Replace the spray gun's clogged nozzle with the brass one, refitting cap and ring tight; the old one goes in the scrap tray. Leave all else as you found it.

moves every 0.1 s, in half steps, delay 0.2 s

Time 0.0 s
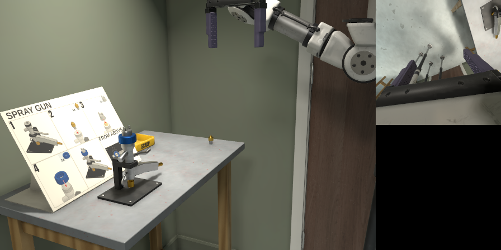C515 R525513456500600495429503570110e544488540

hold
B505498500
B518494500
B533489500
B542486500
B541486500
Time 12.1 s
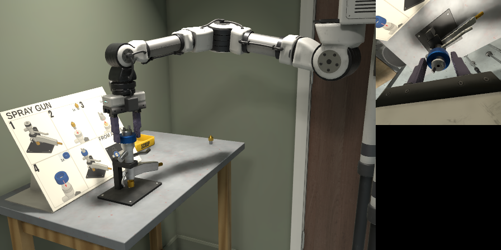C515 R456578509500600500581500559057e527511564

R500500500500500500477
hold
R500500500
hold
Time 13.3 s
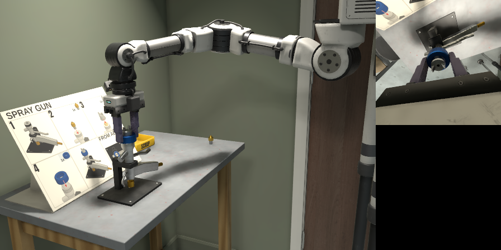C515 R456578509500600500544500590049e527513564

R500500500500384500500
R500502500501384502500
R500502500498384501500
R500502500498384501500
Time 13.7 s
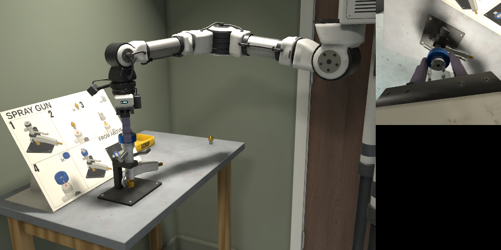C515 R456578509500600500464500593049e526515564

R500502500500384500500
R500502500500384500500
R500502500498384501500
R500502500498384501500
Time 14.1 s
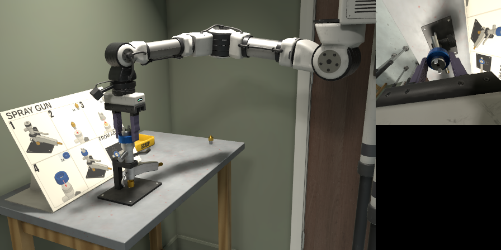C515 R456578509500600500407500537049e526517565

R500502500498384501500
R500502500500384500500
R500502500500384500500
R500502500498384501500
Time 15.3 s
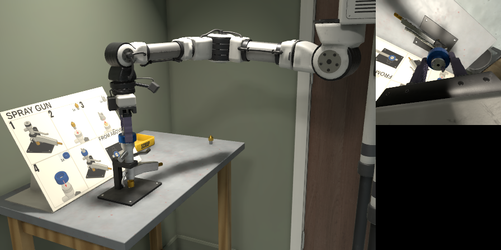C515 R456577509500600501539501408049e526521565

hold
hold
hold
hold
R500500500500546500500
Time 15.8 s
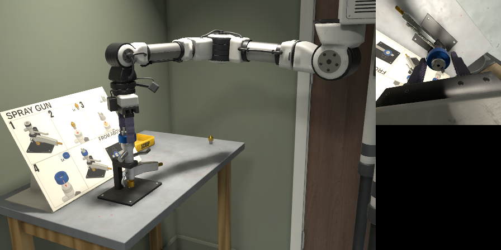C515 R456578509500600500541500409057e526521565

R500500500500592500500
R500500500500614500500
R500500500499616498500e500502500
R500500500499616498500
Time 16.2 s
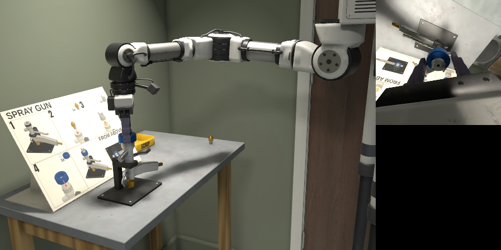C515 R456578509500600500491500400057e526520565

R500502500500616500500
R500500500502616499500
R502500499500616500500
R502500499500614500500
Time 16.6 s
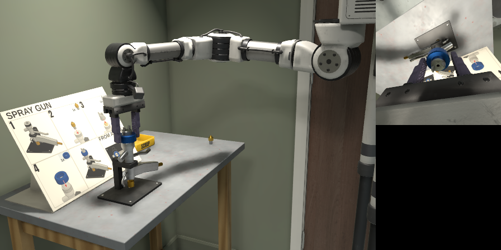C515 R456578509500600500421500439057e526520565

R500500500500614500500
R498500501500616500500
R500500500500616500500
R500500500500616500500
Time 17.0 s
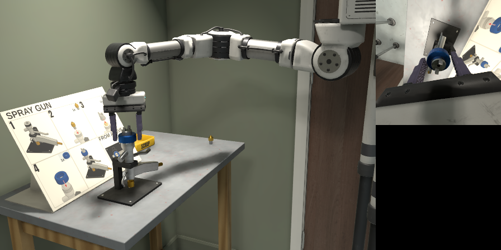C515 R456578509500600500401500516057e526518565

R500498500500616500500
R500500500500616500500
R500500500500616500500
R500500500500616500500
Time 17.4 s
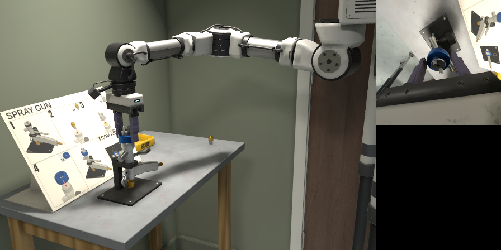C515 R456578509500600500445500584057e526516564

R500500500500616500500
R500500500500614500500
R500500500500614500500
R500500500499616498500
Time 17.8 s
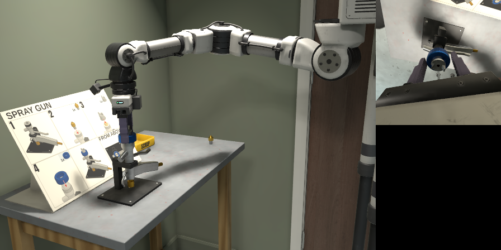C515 R456578509500600500524500597057e527513564

R500500500499608498500e499498498
R500500500500570500500
R500500500500528500500
hold
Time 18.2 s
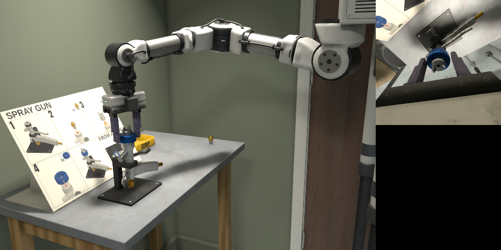C515 R456578509500600500581500559057e527512564

R500500500500500500477
hold
hold
hold
hold
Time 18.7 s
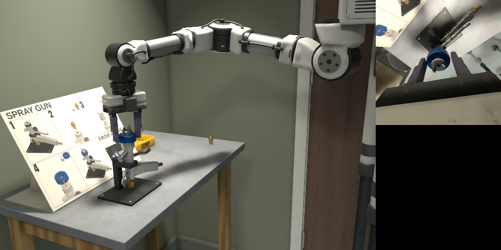C515 R456578509500600500582500557057e527512564

hold
R500500500500492500500
R500500500500454500500
R500500500500412500500
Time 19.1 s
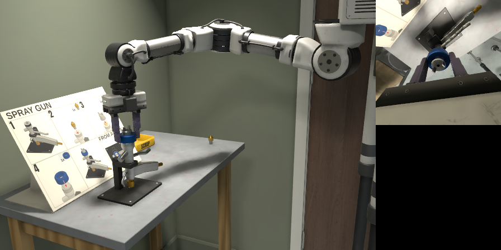C515 R456578509500600500581500558049e527512564

R500500500500390500500
R500500500500386500500
R500500500500384500500
R500500500500384500500
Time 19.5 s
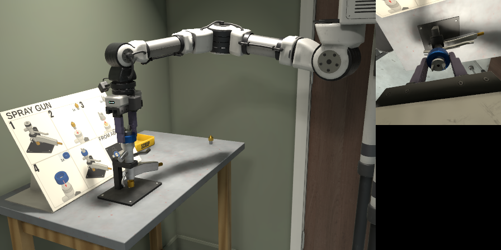C515 R456578509500600500525500597049e526514564

R500500500498384501500
R500500500498384501500
R500502500498384501500
R500502500498384501500
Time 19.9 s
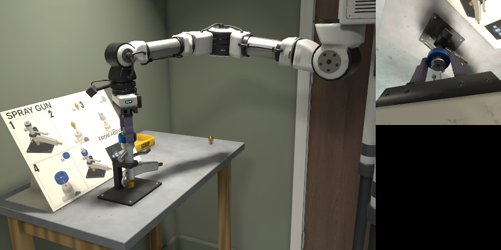C515 R456578509500600500446500584049e526516564

R500502500498384501500
R500502500498384501500
R500502500498384501500
R500502500500384500500
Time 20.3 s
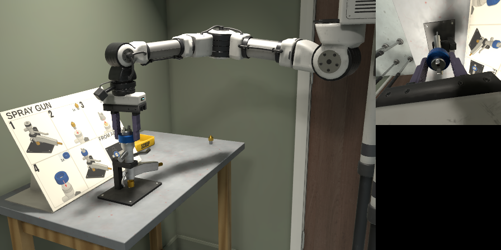C515 R456578509500600500401500517049e526518565

R500502500500384500500
R500502500500384500500
R500502500500384500500
R500502500498384501500
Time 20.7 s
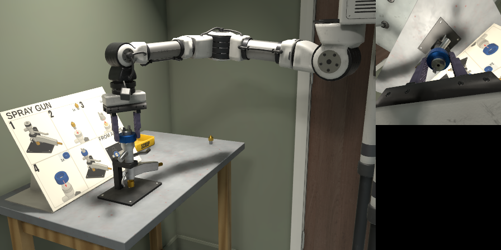C515 R456577509500600500421500439049e526519565

R500502500498386501500
R500502500498386501500
R500502500498384501500
R500502500498390501510
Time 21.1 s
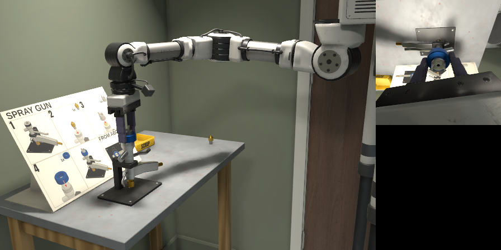C515 R456577509500600500490500400049e526520565

R500502500498430501508
R500502500498472501500
hold
hold
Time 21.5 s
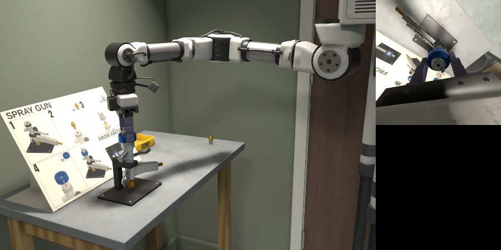C515 R456577509500600501541500409049e526521565

hold
hold
hold
R500500500500546500500
R500500500500592500500
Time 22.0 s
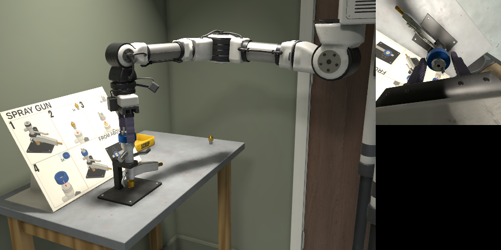C515 R456578509500600500541500409057e526521565

R500500500500614500500
R500500500499616498500
R500500500499616498500e500502500
R500500500500616500500
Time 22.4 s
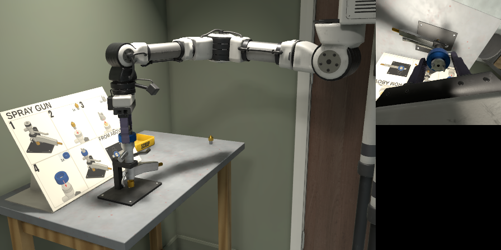C515 R456578509500600500481500402057e526520565

R500500500502616499500
R500500500502616499500
R500500500499614498500
R502500499498614501500
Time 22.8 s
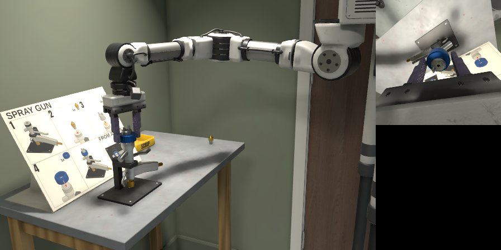C515 R456578509500600501415500448057e526519565

R500500500500616500500
R500500500500616500500
R500500500500616500500
R500500500500616500500
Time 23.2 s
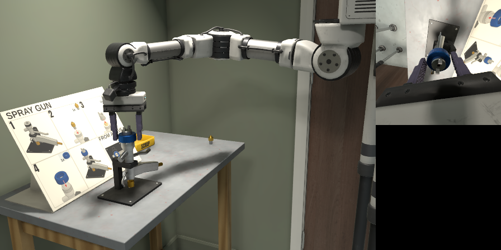C515 R456578509500600500404500527057e526518565

R500500500500616500500
R500500500500616500500
R500500500499616498500
R500500500499616498500
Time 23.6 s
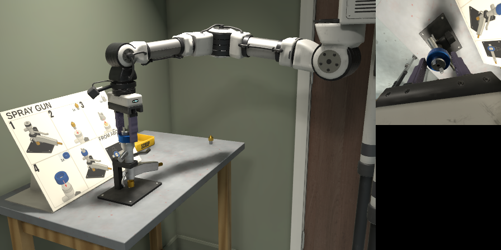C515 R456578509500600500454500589057e527515565

R500500500500614500500
R500500500502614499500
R500500500502616499500
R500500500500608500500e499494498
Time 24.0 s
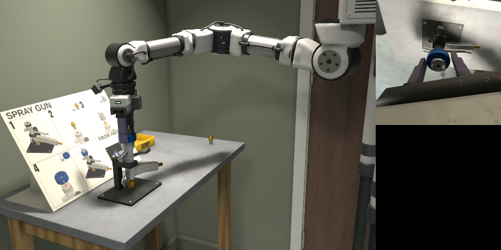C515 R456578509500600500534500594057e527513564

R500500500500570500500
hold
R500500500500506500500
R500500500500500500477
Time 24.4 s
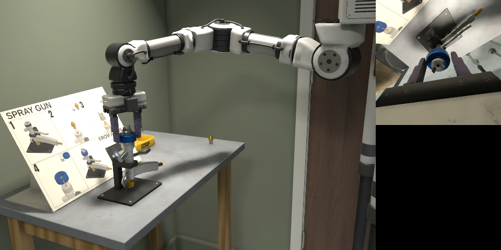C515 R456578509500600500582500557057e527512564

hold
hold
hold
hold
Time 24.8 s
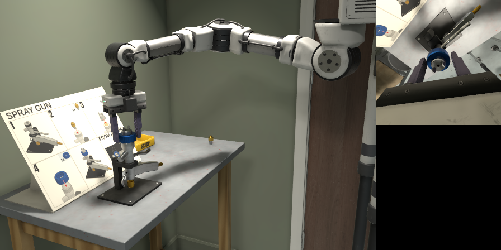C515 R456578509500600500582500557051e527512564

hold
R500500500500492500500
R500500500500456500500
R500500500500416500500
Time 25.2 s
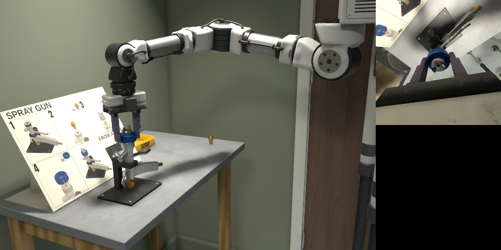C515 R456578509500600500581500558049e527512564

R500500500500394500500
R500500500500388500500
R500500500500388500500
R500500500500388500500
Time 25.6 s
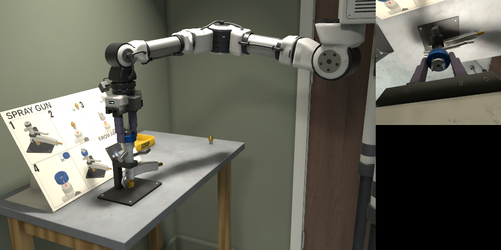C515 R456578509500600500527500596049e526514564

R500500500498388501500
R500500500498388501500
R500500500500388500500
R500502500498388501500
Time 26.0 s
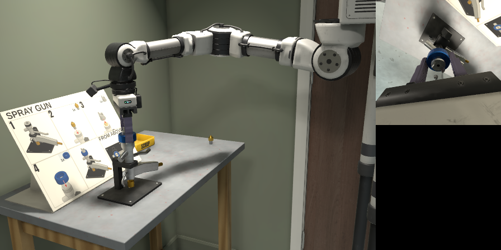C515 R456578509500600500450500587049e526516564

R500502500498388501500
R500502500500388500500
R500502500500388500500
R500502500500388500500
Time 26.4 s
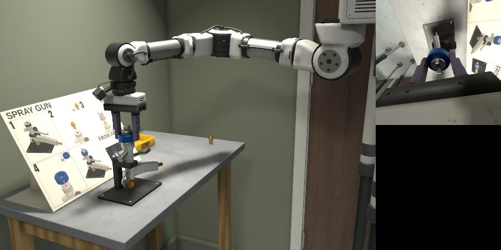C515 R456578509500600500403500525049e526518565

R500502500500386500500
R500502500500386500500
R500502500500388500500
R500502500500388500500
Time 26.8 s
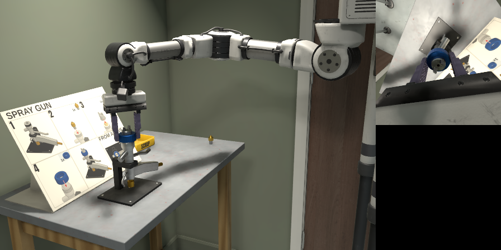C515 R456577509500600500415500447049e526519565

R500502500500388500500
R500502500498388501500
R500502500498388501500
R500502500498392501500
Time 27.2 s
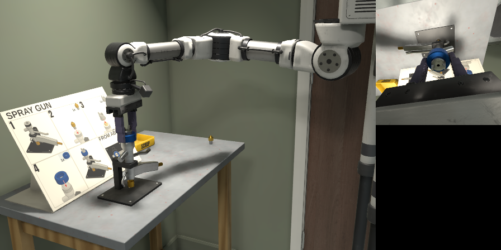C515 R456577509500600500478500402049e526520565

R500498500498416501500
R500494500500446500500
R500492500500474500500
hold
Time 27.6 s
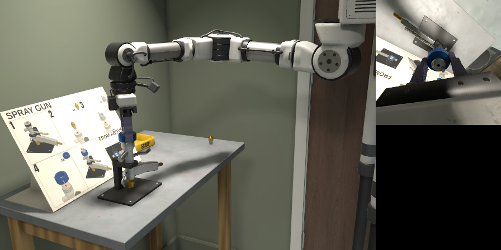C515 R456577509500600500537500407049e526521565

hold
hold
R499484498
R499466498
R500446500
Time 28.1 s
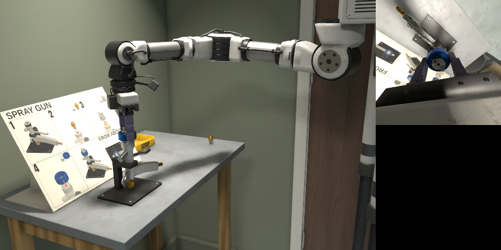C515 R456576509500600500541500409049e526520565

R502440499
R508446493500508500500
R521464482500516500500
R537486463502532499500e503496501
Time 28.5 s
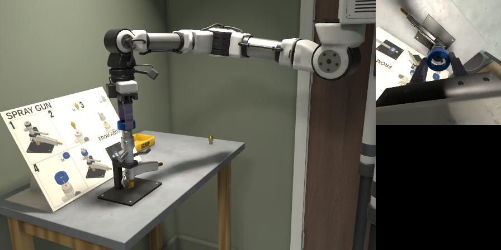C515 R456565509500600500540500409049e526514564

R547502442500546500500e495500493
R541522427499558498500
R525538424499566498500
R506556423499578498500
